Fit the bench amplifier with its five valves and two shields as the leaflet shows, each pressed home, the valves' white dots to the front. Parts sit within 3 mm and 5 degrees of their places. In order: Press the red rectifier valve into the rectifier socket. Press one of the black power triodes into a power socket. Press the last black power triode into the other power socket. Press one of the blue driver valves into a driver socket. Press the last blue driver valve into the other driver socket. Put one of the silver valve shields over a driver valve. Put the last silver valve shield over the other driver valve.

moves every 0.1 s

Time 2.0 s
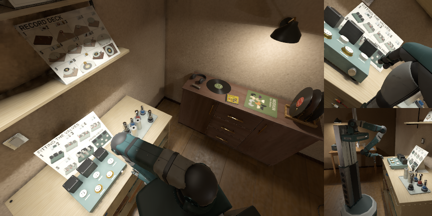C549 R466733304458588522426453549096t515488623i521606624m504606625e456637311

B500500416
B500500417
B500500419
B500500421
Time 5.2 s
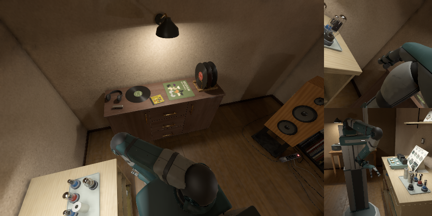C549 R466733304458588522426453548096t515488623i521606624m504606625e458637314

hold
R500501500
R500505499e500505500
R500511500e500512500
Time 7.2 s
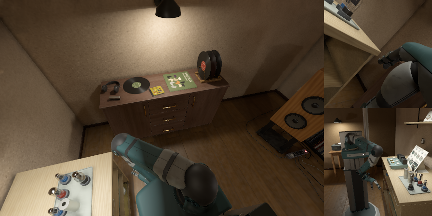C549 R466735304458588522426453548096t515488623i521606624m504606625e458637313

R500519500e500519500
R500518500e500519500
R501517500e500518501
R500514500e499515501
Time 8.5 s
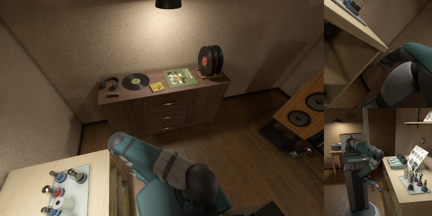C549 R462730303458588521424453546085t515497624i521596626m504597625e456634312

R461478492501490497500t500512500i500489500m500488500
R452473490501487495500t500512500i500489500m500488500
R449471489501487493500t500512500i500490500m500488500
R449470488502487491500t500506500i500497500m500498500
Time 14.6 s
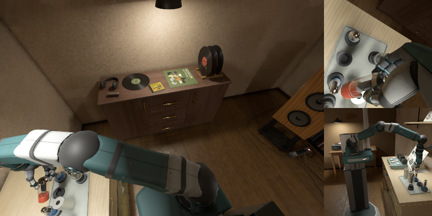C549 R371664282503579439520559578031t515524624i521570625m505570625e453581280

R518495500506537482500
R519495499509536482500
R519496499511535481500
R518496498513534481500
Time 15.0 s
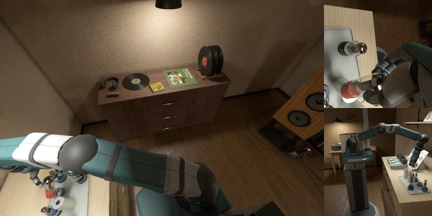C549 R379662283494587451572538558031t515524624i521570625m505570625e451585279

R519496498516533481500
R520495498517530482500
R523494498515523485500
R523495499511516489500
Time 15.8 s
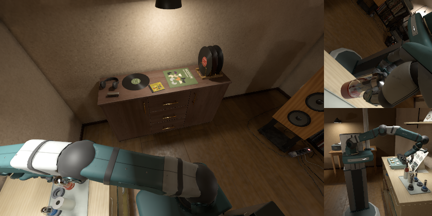C549 R392660283504598480598500518031t515524624i521570625m505570625e450588277

hold
B496500498
B489500495
B481500491
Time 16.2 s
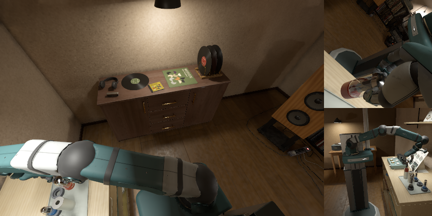C549 R392660283504598480598500518031t515524624i521570625m505570625e450588277

Rt503522494 B473500488
B466500484
B459501481
B453501477
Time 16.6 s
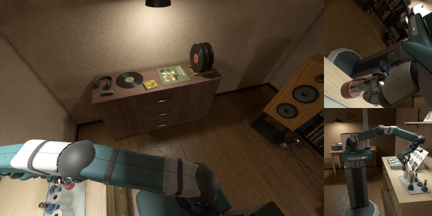C549 R392660283504598480598500518031t516524624i521570625m505570625e450588277

R501499500 B448501476
B442501474
B437502471
B434502468
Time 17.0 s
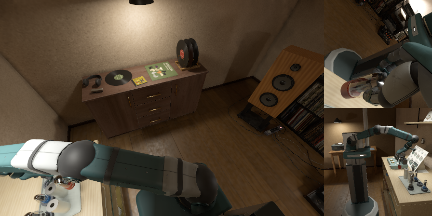C549 R392660283504598480598500518031t516524624i521570625m505570625e449588277

B431502468
B430502468
B429502466
B429502466
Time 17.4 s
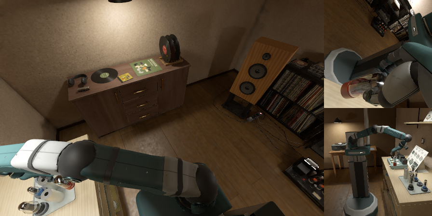C549 R392659284504598480598500518031t516524624i521570625m505570625e449588278

R500500501 B428502466
B430502468
B432502468
B437502470
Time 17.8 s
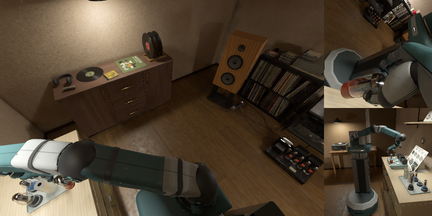C549 R392659284504598480598500518031t516524624i521570625m505570625e449588278

B441502472
B445502475
B451501478
B457501481
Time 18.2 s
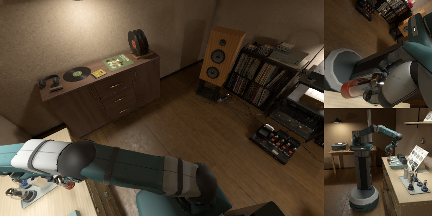C549 R392659284504598480598500518031t516524624i521570625m505570625e449588278

B464501483
R500500500 B472501487
B479501491
B486500495
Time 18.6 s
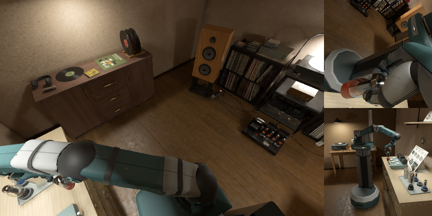C549 R392660283504598480598500518031t516524624i521570625m505570625e449588278

hold
B499500506
B501500519
R500499499500500500500 B501500535
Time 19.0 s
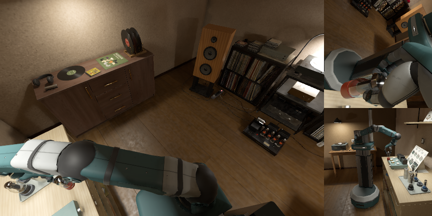C549 R392660283504598480598500518031t516524624i521570625m505570625e450588277

R500499497 B500500549
B500500560
R500500499 B500500567
B500500571
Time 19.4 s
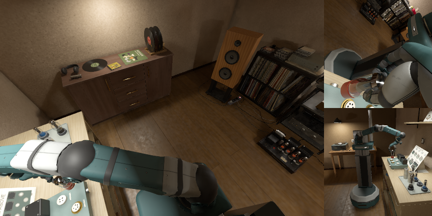C549 R392660283504598480598500518031t516524624i521570625m505570625e449588277

B500500570
R501499499 B500500565
B500500556
B500500544
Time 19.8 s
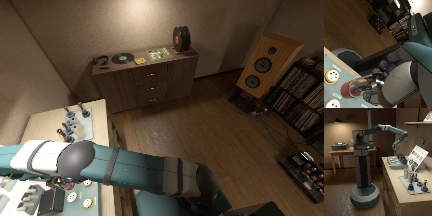C549 R392659283504598480598500518031t516524624i521570625m505570625e449588277

B500500530
R500500502 B499500514
R500500503
hold
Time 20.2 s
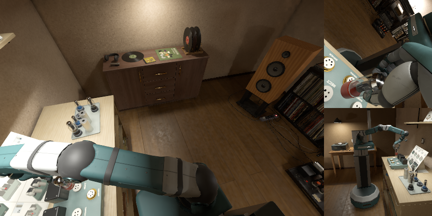C549 R392660283504598480598500518031t516524624i521570625m505570625e449588277

hold
hold
hold
R497510503
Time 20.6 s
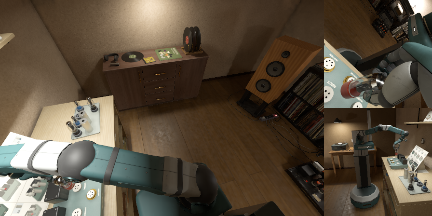C549 R392660283504598480598500518031t516524624i521570625m505570625e449588277

R494520505500501500500
R493521506
R495516504
R497511503
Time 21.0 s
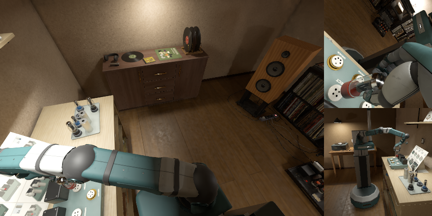C549 R389668285504598480599500517031t516524624i521570625m505570625e447597279

R498506501
R499503501
hold
hold
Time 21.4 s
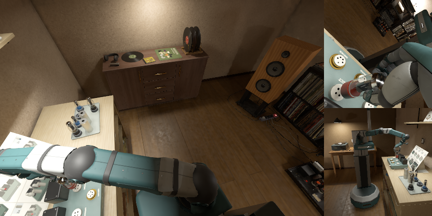C549 R389669286503598479599500517031t516524624i521570625m505570625e446599279

hold
R500503499
R500507499501501500500
R500511500
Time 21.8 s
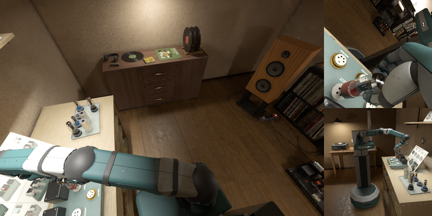C549 R389672286503598480599500516031t516524624i521570625m505570625e446600279

R500513500
R500511500
R500509500
R500507500
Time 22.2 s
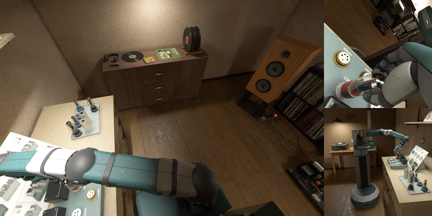C549 R389676285503598480599500516031t516524624i521570625m505570625e445603279

R500505500
R500504500m500493497
R501504500
hold
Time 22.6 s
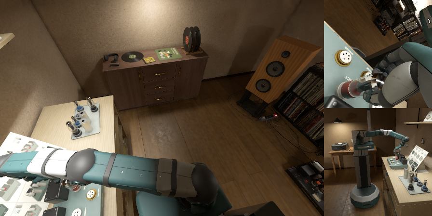C549 R388678285503598480599500516031t516524624i521570625m504570624e445604279

hold
hold
R500505500
R500508500
R500510501
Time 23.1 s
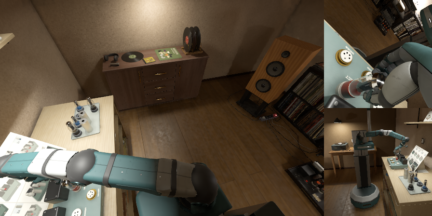C549 R388679285503598480599500516031t515524624i521570625m504570624e445604279

R500510501
R500511501
R500512500
R500511500t502523493i499485496m500494499
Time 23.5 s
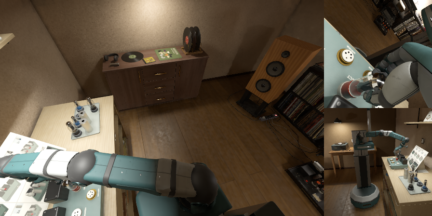C549 R388681285503598480599500516031t515524624i521570625m504570624e444606279

hold
R500505500
R500501500
R500499500
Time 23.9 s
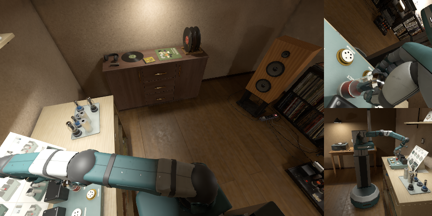C549 R388680285503598480599500516031t514524624i521570625m504570625e445605279

R501498500
hold
hold
R500501501
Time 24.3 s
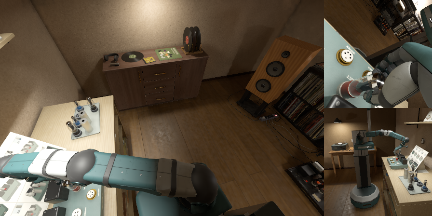C549 R389680285503598480599500516031t515524624i521570625m504570625e445605279

R500503501
hold
R500503500
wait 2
R500500500
hold
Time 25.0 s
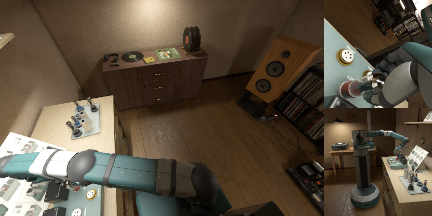C549 R388680285503598480599500516031t515524624i521570625m504570625e445605279

hold
hold
R500500500
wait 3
Rt502516496i500489497m500495498
Rt500505499i500497499m500499499
Rt500499500i500501500m500501500
Rt500497500i500503500m500503500
Rt500494500i500505500m500505500
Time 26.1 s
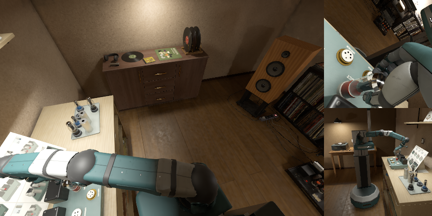C549 R388680285503598480599500516036t515522624i521573625m503572625e445605279

Rt500494500i500506500m500507500
Ri500504500m501503500
Rt500498500i500501500
R501497500
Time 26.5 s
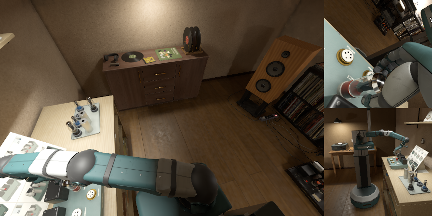C549 R388680285503598480599500516045t515517624i521577625m504577625e445605279

R501488500
R501477499
R503467496500499500500
R505461492500498500500t501498500i500502500m500503500
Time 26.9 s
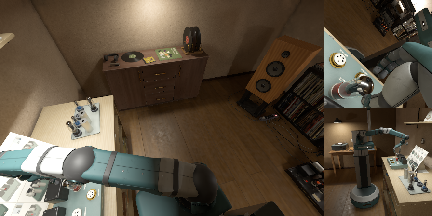C549 R389669284503598480599500517045t515516624i521577625m504577625e446598278

R507464488500498500500
R508473487500497500500i500502500
R505485491
hold
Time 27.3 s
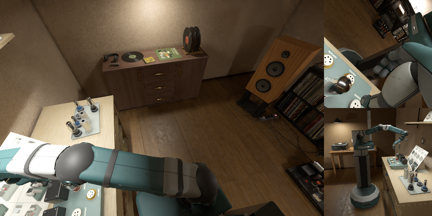C549 R392659280503598480598500520049t515515624i521579625m504579625e449587276

hold
hold
B501500500
B506500497
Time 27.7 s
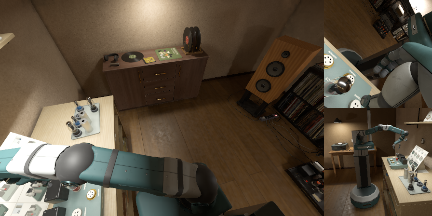C549 R392659280504598480598500520049t515515624i521579625m504580625e449588276

B515500492
B526500485
B535499479
R500500503 B544499474
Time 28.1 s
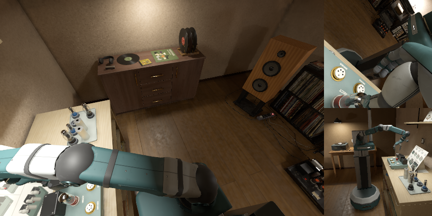C549 R392659280504598481598500520049t515515624i521579625m504580625e450588273

B552499472
R500500502 B559498469
B563498465
B566498464
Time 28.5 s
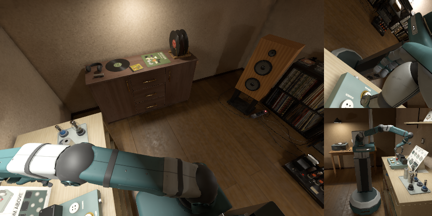C549 R392660280504598480598500520049t515515624i521579625m504580625e451588271

B568498464
R501499500 B569497463
B567497463
B564498466
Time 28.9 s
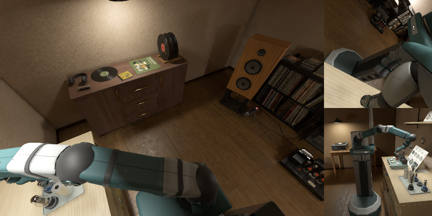C549 R392659280504598480598500520049t515515624i521579625m504580625e451587271

B559498470
B553498472
B546499475
B538499481
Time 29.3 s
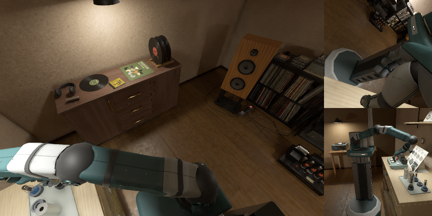C549 R392659280504598480598500520049t515515624i521579625m504580625e450587272

B529499485
R501499497 B518499491
B508500497
hold
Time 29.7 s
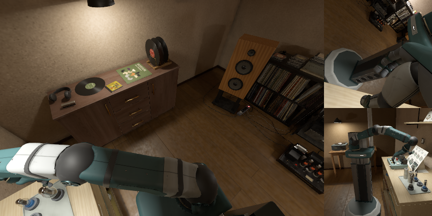C549 R392659280504598480598500520049t515515624i521579625m504580625e450587275

R500500498
hold
hold
hold
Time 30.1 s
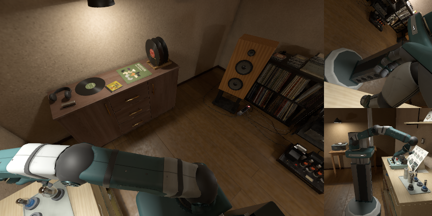C549 R392659280504598480598500520049t515515624i521579625m504580625e449588275

hold
R495500488496492503500
R490500477491484507500
R489500474486476511500
